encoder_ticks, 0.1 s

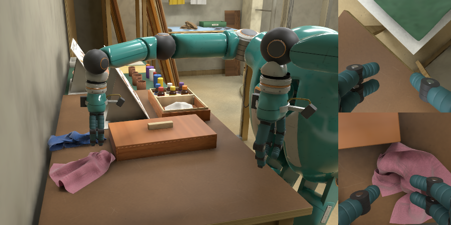R joints 100 41 -77 47 93 -84 -45, 659 -210 83, 7 1 -100, 30 95 3, 36, tips 0 -27 145, 12 26 147, -12 26 146. L joints 97 80 -67 114 -76 93 82, 428 253 172, 0 0 -100, 91 42 0, 37, tips 0 27 145, 12 -26 147, -12 -26 147. Torso joints 456. Base. Camera 928 692 502, -47 -81 -34, -86 50 0
3183,2519,1175,2588,3101,1088,1531,36,0,-27,145,12,26,147,-12,26,146,3156,2959,1291,3350,1179,3104,2985,37,0,27,145,12,-26,147,-12,-26,147,456,0,0,2048

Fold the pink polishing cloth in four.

3195,2528,1152,2604,3119,1096,1645,26,0,-20,144,12,20,145,-12,21,145,3159,2961,1292,3352,1180,3106,2986,36,0,27,145,12,-26,147,-12,-26,147,455,0,0,2048
